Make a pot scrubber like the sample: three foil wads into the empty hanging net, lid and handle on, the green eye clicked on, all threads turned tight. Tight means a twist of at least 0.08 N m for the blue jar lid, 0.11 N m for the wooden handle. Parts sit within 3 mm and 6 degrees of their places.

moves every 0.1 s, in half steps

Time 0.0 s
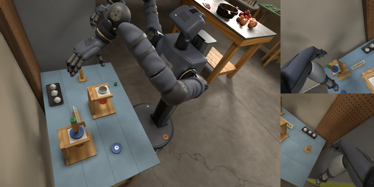C549 R464631491500600500411500455096t515488623i521606624m504606625r487607622l472604602e535601563 L470605364500600500589500545096t515512623i521394624m504394625r487393622l472396602e550600340

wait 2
Ri501500500r500489501l500498501
Ri502500500m501500500r500458494l502476507
Rm502500500r502436467l506446496
Rm502500500r503448447l507439468
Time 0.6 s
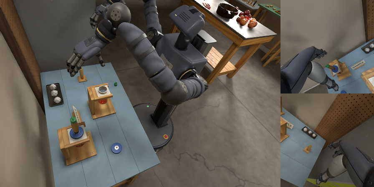C549 R464631491500600500411500455096t515488623i522605624m504606625r487578620l473590608e535601563 L470605364500600500589500545096t515512623i521394624m504394625r487393622l472396602e550600340

Ri501500500r502476456l504462454
Rl502488463
Rl500500483
Rr500501495l501500494
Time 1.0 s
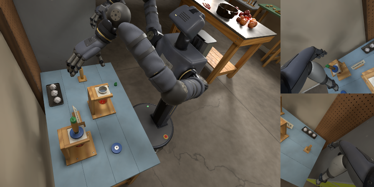C549 R464631491500600500411500455096t515488623i524605624m506606625r490540571l478539563e535601563 L470605364500600500589500545096t515512623i521394624m504394625r487393622l472396602e550600340

Rr500501496 B500500503
B499500510
B497500520
L503500497 B496500531
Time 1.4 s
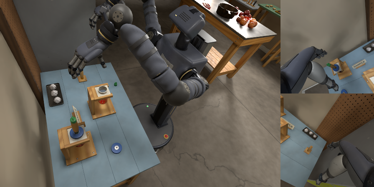C549 R464631488500600500411500453096t515488623i524605624m506606625r490540567l479539560e532601562 L471605362500600500589500546096t515512623i521394624m504394625r487393622l472396602e554600339

R503498497 B495500540
B494500548
B493500556
R500500498 B492500563
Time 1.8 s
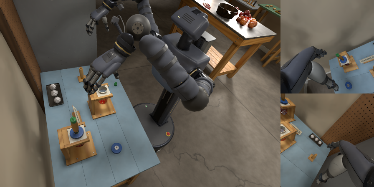C549 R462631469500600500420500440096t515488623i524605624m506606625r490540567l479539559e518601553 L489605345500600500580500560096t515512623i521394624m504394625r487393622l472396602e573600336

L502498498 B491499568
B491499572
B491499575
L502500500 B490499577
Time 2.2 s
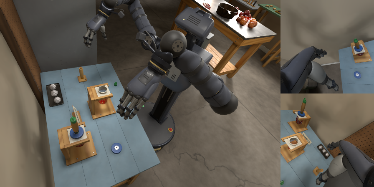C549 R464631445500600500433500426096t515488623i524605624m506606625r490540567l479539559e501600536 L514605329500600500567500574096t515512623i521394624m504394625r487393622l472396602e602600337

B490499579
B490499578
B490499576
B491499572
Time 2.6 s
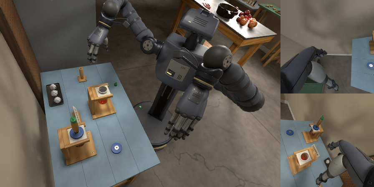C549 R472631417500600500452500412096t515488623i524605624m506606625r490540567l479539559e486600514 L550605316500600500548500588096t515512623i521394624m504394625r487393622l472396602e633600345

B492499568
B492499562
B493499556
B494500548
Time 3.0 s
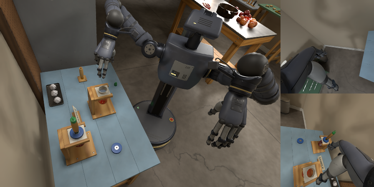C549 R486631393500600500474500404096t515488623i524605624m506606625r490540567l479539559e479600494 L584605312500600500527500596096t515512623i521394624m504394625r487393622l472396602e656600356

L498500502 B495500540
R498500502 B496500531
B497500522
R498500502 L498500500 B499500512
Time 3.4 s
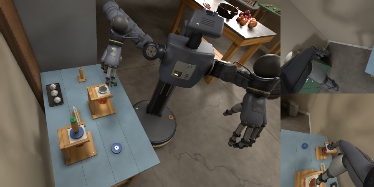C549 R494631383500600500483500401096t515488623i524605624m506606625r490540567l479539559e477601483 L600605313500600500517500599096t515512623i521394624m504394625r487393622l472396602e666600364

R498500502 L496500499
L496500499
hold
hold
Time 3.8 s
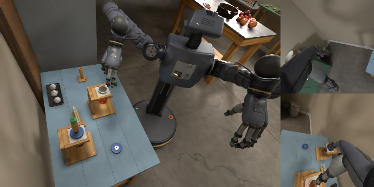C549 R494631383500600500484500401096t515488623i524605624m506606625r490540567l479539559e476601482 L600605313500600500516500599096t515512623i521394624m504394625r487393622l472396602e667600365

hold
hold
hold
R478518506500504500500t500503501i500494501m500497500
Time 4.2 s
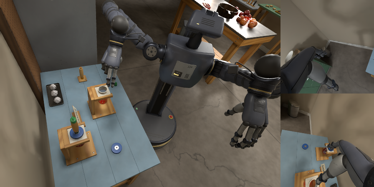C549 R494631383500600500484500401096t515488623i524605624m506606625r490540567l479539559e476601482 L600605313500600500516500599096t515512623i521394624m504394625r487393622l472396602e667600365

R454536513500508500500t500511501i500485501m500488500
R433552518500512500500t500512501i500486501m500488500e494536527
R418566521500514500500t500512500i500489500m500488500e505526534
R411572522500516500500t500511500i500489500m500488500
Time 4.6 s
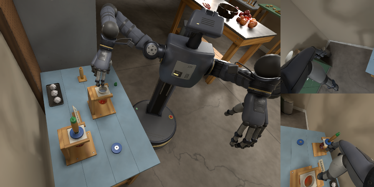C549 R480642386501600500476500403077t515500624i524590626m506594625r490540567l479539559e475608488 L600605313500600500516500599096t515512623i521394624m504394625r487393622l472396602e667600364

R411572522502516500500t500512500i500496500m500488500
R411572522502516500500t500507500i500496500m500495500
R409574523500518502500t500505500i500497500m500496500
R409574523500518502500t500504500i500497500r500500499
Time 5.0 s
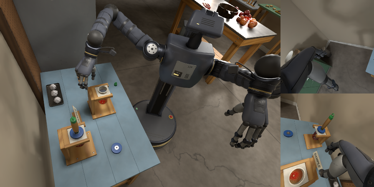C549 R460659391501600500464500407058t515510624i524583626m506584625r490540567l479539559e477610493 L600605313500600500516500599096t515512623i521394624m504394625r487393622l472396602e667600365

R411574522502518502500t501518498i499491499m500490498r500500497l500501498
R413576522502518502500t500505500i500498500m500497500r500500499l500501500
R414576520500518500500t500497500i500501500m500501500l500500501
R414576520500518500500r500500501
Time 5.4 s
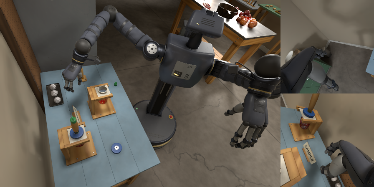C549 R441676396501600501451501413046t515518624i523579625m506579625r490540565l479540559e475613492 L600605313500600500516500599096t515512623i521394624m504394625r487393622l472396602e667600365

R414578520500518502500
R416578521500516502500
R418578521500516502500t500499500
R418580519500518502500
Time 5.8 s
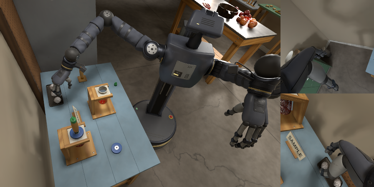C549 R421693400501600500440501420053t515513624i523581625m506581625r490540566l479539560e471618486 L600605313500600500516500599096t515512623i521394624m504394625r487393622l472396602e667600365

R423580516500518502500
R440568514500514502500
R461552508500510502500
R481528504
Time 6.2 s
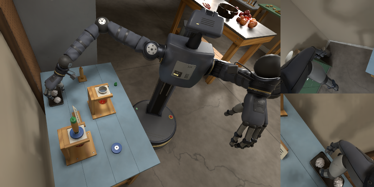C549 R408709403500600500432500427054t515513624i523581625m506581625r490540566l479539560e467626479 L600605313500600500516500599096t515512623i521394624m504394625r487393622l472396602e667600365

R496508501
R500498500500500500500
hold
hold
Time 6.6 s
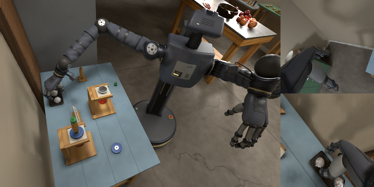C549 R407710403500600500432500427054t515513624i523581625m506581625r490540566l479539560e466626479 L600605313500600500516500599096t515512623i521394624m504394625r487393622l472396602e667600365

R500522500
R500544500
R500550498
R498546500
